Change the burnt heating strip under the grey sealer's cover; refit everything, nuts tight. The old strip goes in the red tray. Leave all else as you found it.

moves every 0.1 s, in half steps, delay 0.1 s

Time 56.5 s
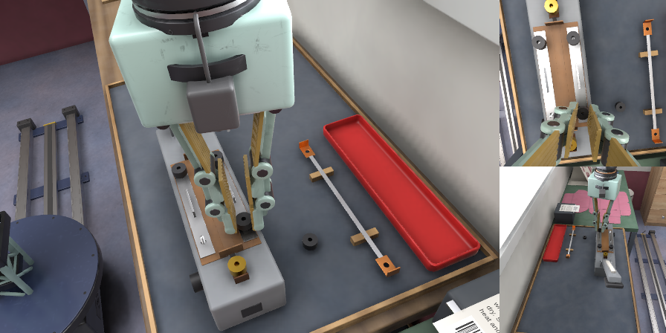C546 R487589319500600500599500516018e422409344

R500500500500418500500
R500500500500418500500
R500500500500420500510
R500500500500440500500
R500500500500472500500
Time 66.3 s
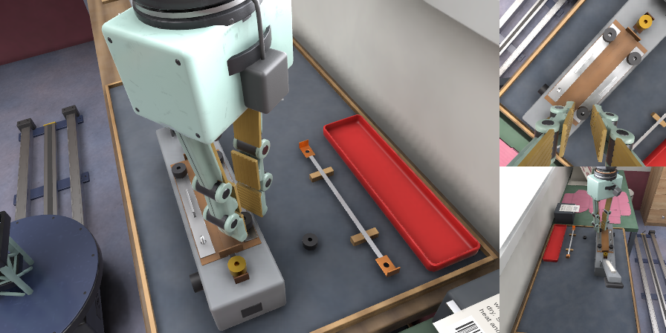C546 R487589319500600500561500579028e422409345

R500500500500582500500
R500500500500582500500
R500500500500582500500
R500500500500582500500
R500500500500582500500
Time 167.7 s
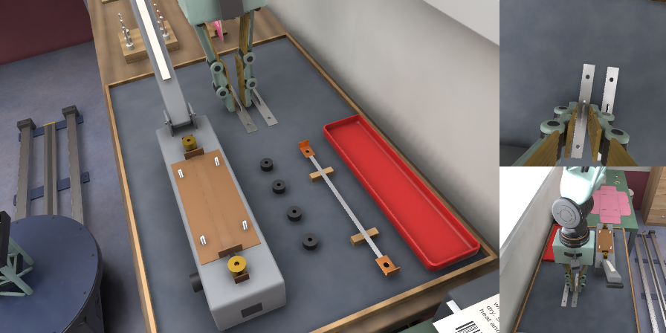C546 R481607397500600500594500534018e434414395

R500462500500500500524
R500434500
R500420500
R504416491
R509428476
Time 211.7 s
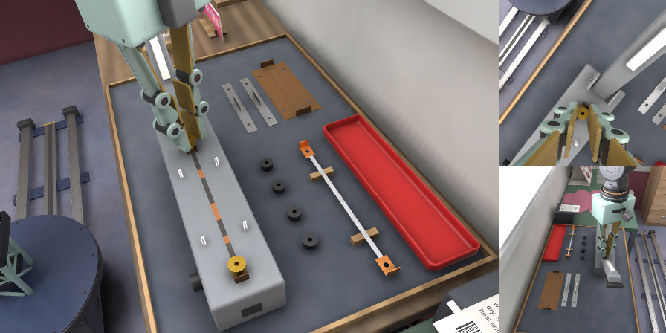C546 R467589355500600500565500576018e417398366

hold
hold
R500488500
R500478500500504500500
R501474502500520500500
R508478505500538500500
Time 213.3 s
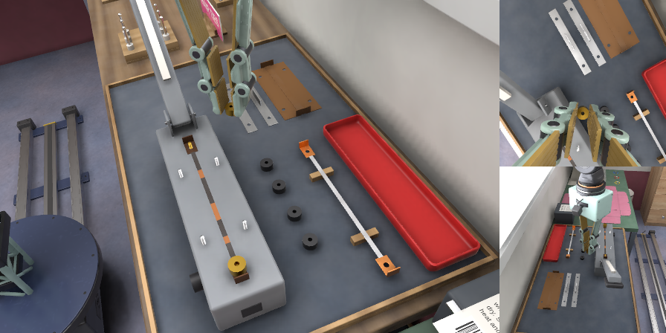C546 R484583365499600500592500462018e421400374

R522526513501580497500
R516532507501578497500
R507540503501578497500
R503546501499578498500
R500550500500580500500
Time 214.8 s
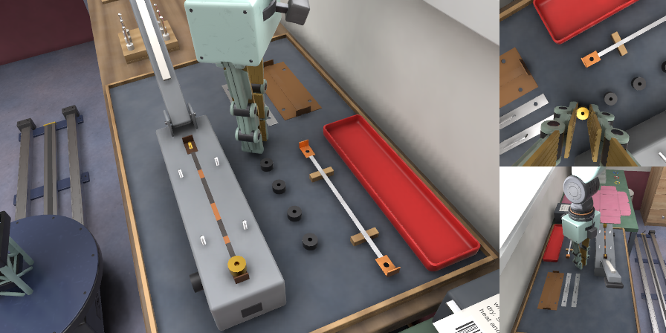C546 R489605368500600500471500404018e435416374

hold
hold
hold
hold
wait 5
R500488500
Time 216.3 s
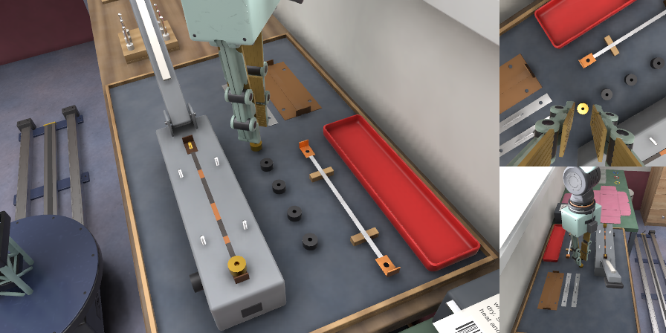C546 R489597368500600500464500407028e431411375

R499428479500538500500
R498448459501540502500
R496472432501540502500
R496488412501542502500
R494498398500542500500
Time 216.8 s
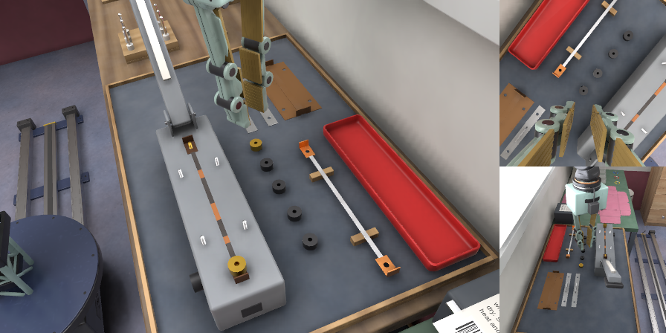C546 R488583358500600500434500425028e422401371

R494500394500544500500
R492500395498544501500
R492500395498542501500
R495502395497542499500
R493502396497542499500
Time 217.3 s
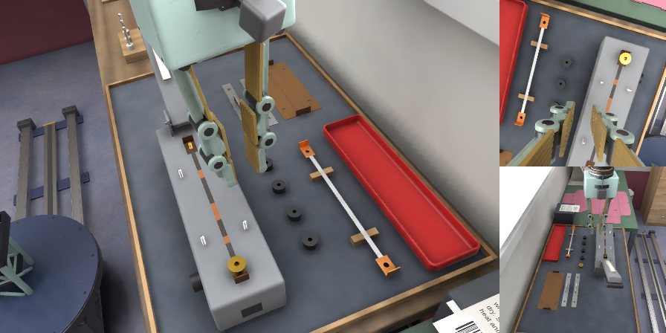C546 R487582330500600501410501457028e419403353

R492500402496540500500
R496500412497536502500
R497500429497528499500
R498504450497520499500
R498508473496512500500
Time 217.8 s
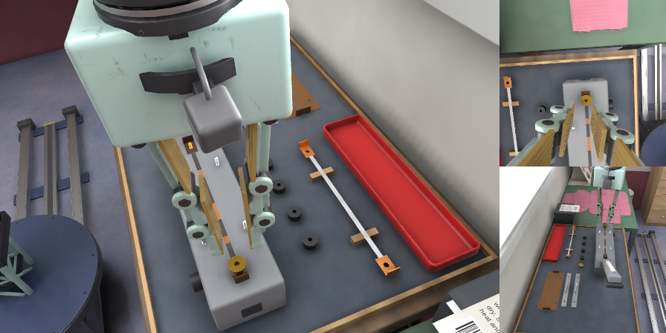C546 R485583307500600502401500488028e417407339

R501512490
R499510498
R500502500497500499500
hold
hold
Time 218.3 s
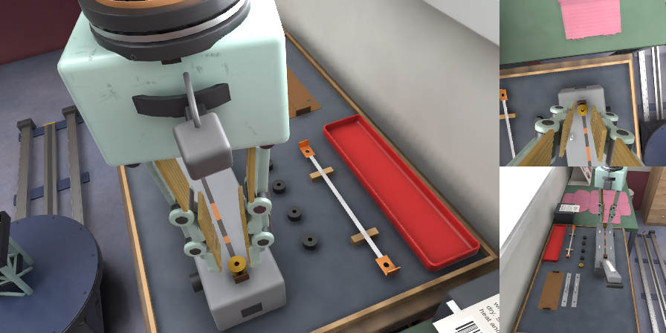C546 R485584305500600500400500492028e418408337

R500502500500500500500
hold
R500500500
hold
R500502500
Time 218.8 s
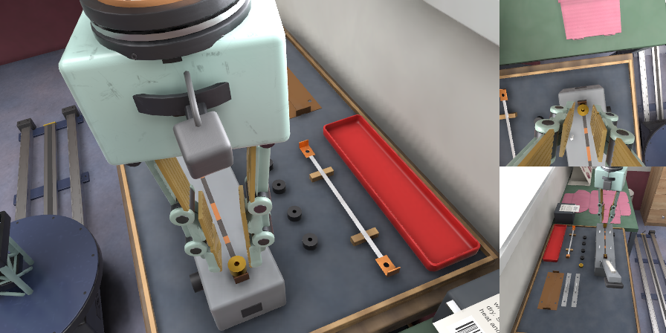C546 R485584305500600500400500492028e418408337

R500512500
R500522500
R500524500
R500520500
R500512500
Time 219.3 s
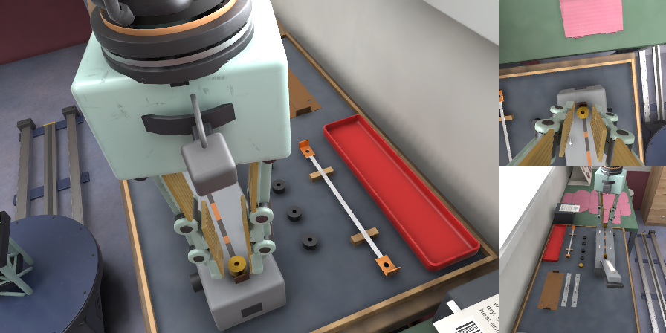C546 R485589305500600500400500492028e419411336

hold
hold
hold
R500500500500500500472
hold
hold
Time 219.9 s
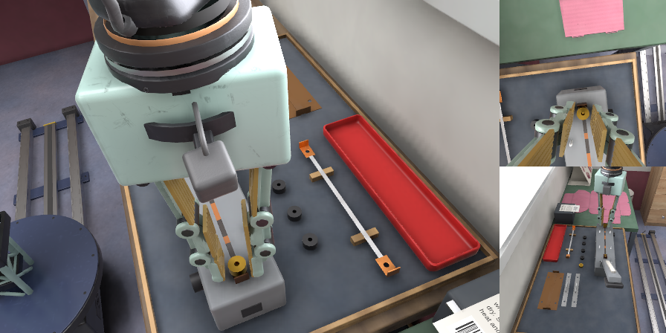C546 R485590305500600500400500492024e420411336

hold
hold
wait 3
R500500500500466500500
R500500500500432500500
R500500500500418500500
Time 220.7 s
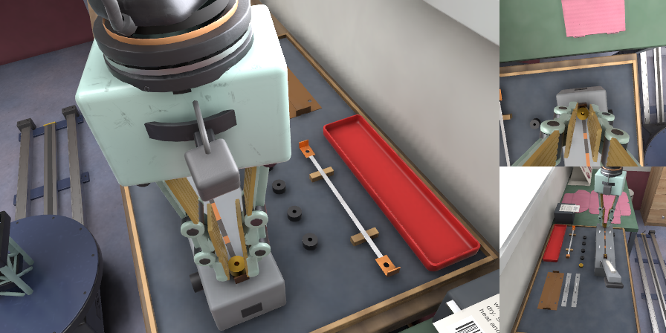C546 R485589305500600499401500483018e420411336

R500500500501418502500
R500500500500418500500
R500502500500418500500
R500502500502418499500
R500502500501418502500
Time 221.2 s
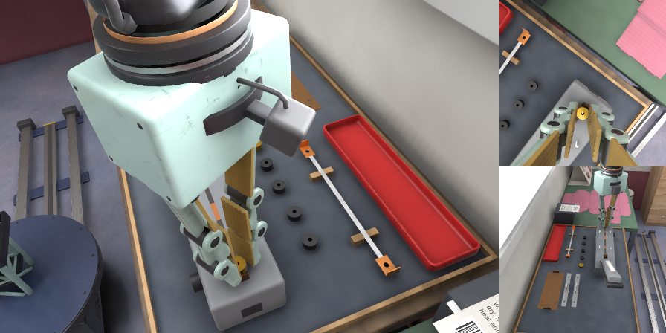C546 R485589305500600499440500420018e420411336

R500502500500418500500
R500502500500418500500
R500502500500418500500
R500502500500418500500
R500502500500418500500
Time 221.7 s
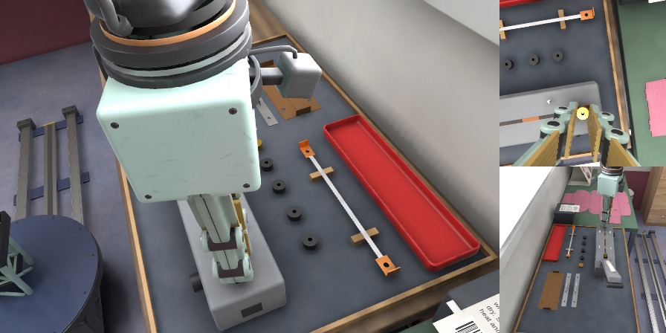C546 R485589305500600500512500401018e420411336

R500502500500418500500
R500502500498418501500
R500502500498418501500
R500502500500418500500
R500502500500418500500
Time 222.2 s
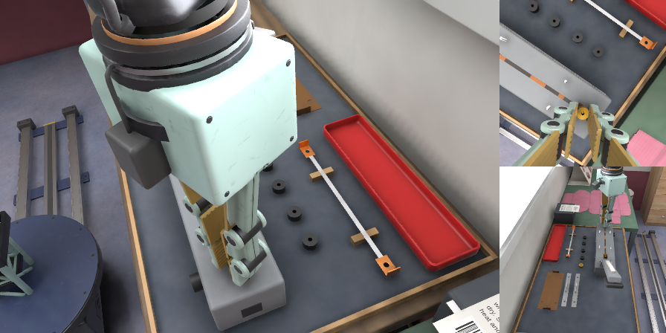C546 R485589305500600500577500436018e420411336

R500502500500418500500
R500502500498418501500
R500502500500418500500
R500502500500418500500
R500502500500418500500
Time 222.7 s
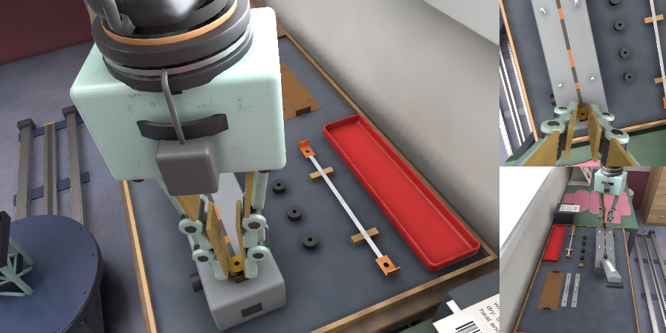C546 R485589305500600500600500507018e420411336

R500502500500418500500
R500502500500418500500
R500502500500424500510
R500502500500452500500
R500502500500482500500
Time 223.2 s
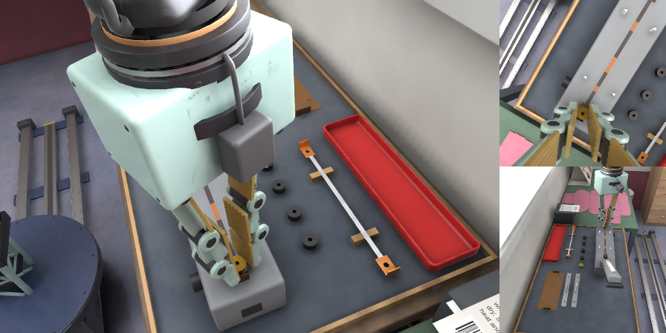C546 R485589305500600500569500573018e420411336

hold
R500502500500506500500
R500500500500534500500
R500498500500566500500
R498498501500582500500
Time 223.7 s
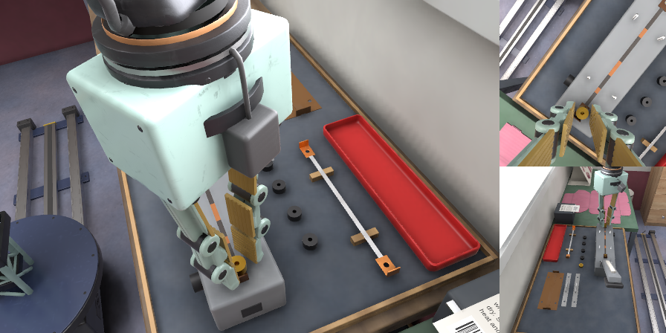C546 R485589305500600500569500572028e420411336

R500500500500582500500
R500500500500582500500
R500500500500582500500
R500498500500582500500
R500500500500580500500
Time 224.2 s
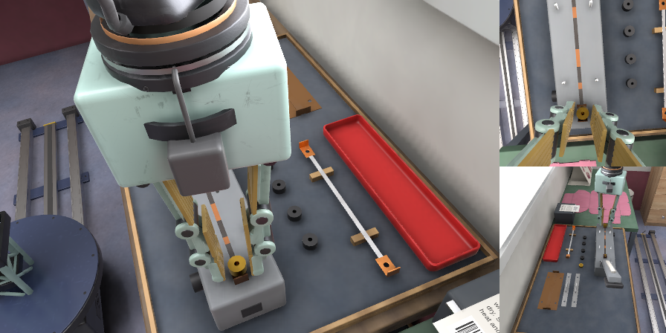C546 R485589305500600500600500505028e420411336

R500500500500580500500
R500500500500582500500
R500500500500582500500
R500502500500582500500
R500500500500580500500
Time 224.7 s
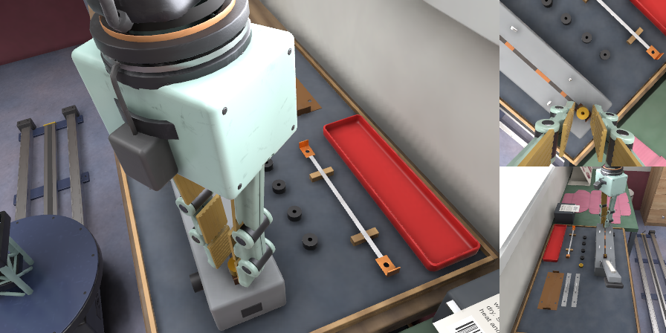C546 R485589305500600500576500435028e420411336

R500500500500580500500
R500500500500582500500
R500500500500582500500
R500500500500582500500
R500500500500582500500
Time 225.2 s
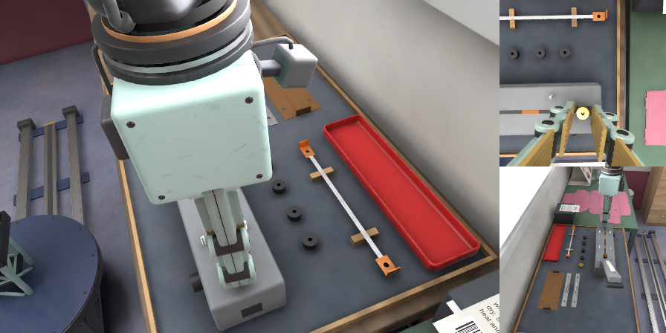C546 R485589305500600500511500401028e420411336

R500500500500580500500
R500500500502580499500
R500500500502580499500
R500500500500582500500
R500500500500582500500
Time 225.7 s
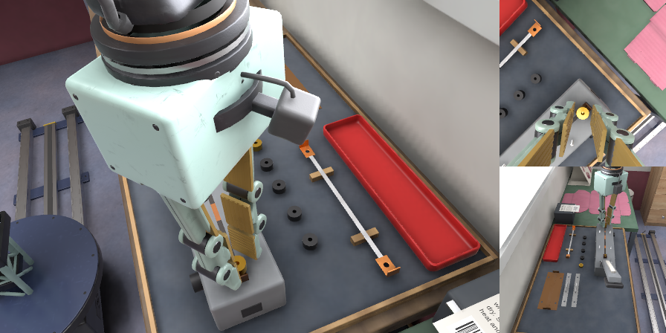C546 R485589305500600500440500420028e420411336

R500500500500582500500
R500500500500580500500
R501500502500580500500
R500500500500582500500
R500500500500582500500
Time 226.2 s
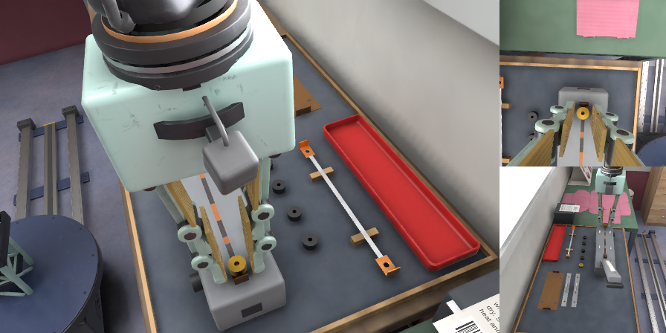C546 R485589305500600500402500483028e420411336

R500500500500582500500
R500500500500582500500
R500500500500580500500
R500500500500580500500
R500500500500582500500
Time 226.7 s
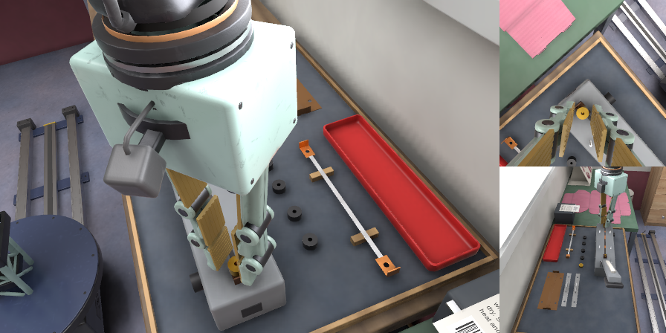C546 R485589305500600500417500555028e420411336

R500500500500582500500
R500502500500580500500
R500502500500580500500
R500502500500560500500
R500502500500528500500
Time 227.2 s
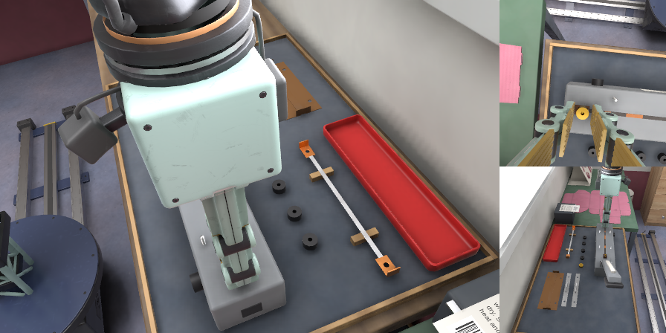C546 R485589305500600500477500597028e420411336

hold
hold
hold
R500504500500500500472
hold
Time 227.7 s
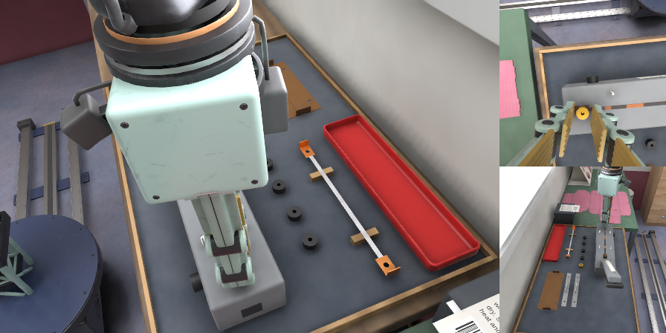C546 R485589305500600500489500599028e420411336

hold
hold
hold
hold
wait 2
R500504500500466500500
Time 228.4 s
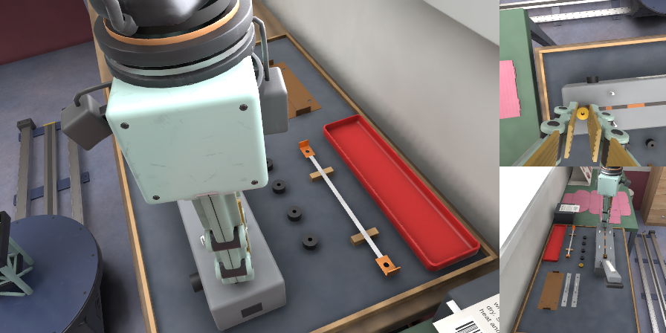C546 R485589305500600500489500599018e420411336

R500504500500432500500
R500502500500418500500
R500504500500418500500
R500504500500416500500
R500504500500416500500
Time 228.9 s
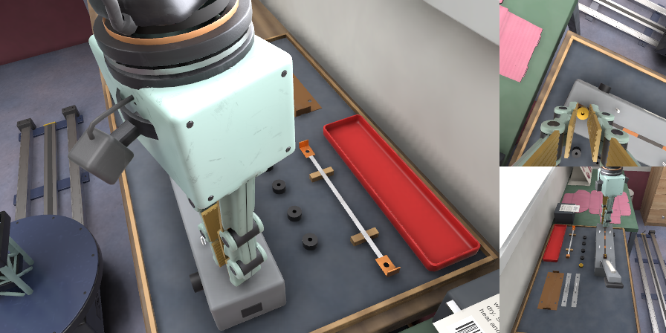C546 R485589305500600500434500575018e420411336

R500502500500418500500
R500502500500418500500
R500504500500416500500
R500504500500418500500
R500504500500418500500
